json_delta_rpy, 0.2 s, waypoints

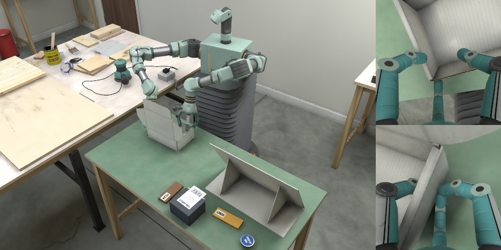R 582 -188 17, 53 34 -78, -15 -86 -48, 7, tips 0 -20 134, 10 3 133, -1 5 133. L 527 19 85, 33 2 -94, 2 -100 -1, 58, tips 0 42 144, 24 -15 144, -36 -21 144. Base. Camera 1721 837 1236, -65 -44 -62, -53 85 -4

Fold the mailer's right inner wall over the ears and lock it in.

{"right": {"position": {"x": -0.2, "y": -1.0, "z": -1.7}, "rotation": {"roll": 0.0, "pitch": 0.0, "yaw": 0.1}, "grip": 0.00, "thumb": {"thumb_x": 0.0, "thumb_y": 10.0, "thumb_z": -7.0}, "index": {"index_x": -14.1, "index_y": -5.6, "index_z": -8.3}, "middle": {"middle_x": 6.8, "middle_y": -8.6, "middle_z": -6.2}}, "left": {"position": {"x": -3.5, "y": -8.5, "z": 24.5}, "rotation": {"roll": -0.8, "pitch": 0.9, "yaw": -0.2}, "grip": 0.40, "thumb": {"thumb_x": 0.0, "thumb_y": 0.5, "thumb_z": 0.4}, "index": {"index_x": 1.0, "index_y": 0.0, "index_z": 0.0}, "middle": {"middle_x": -0.3, "middle_y": -0.2, "middle_z": 0.3}}, "base": {"forward": 0.0, "left": -0.5, "turn_left": 0.0}}
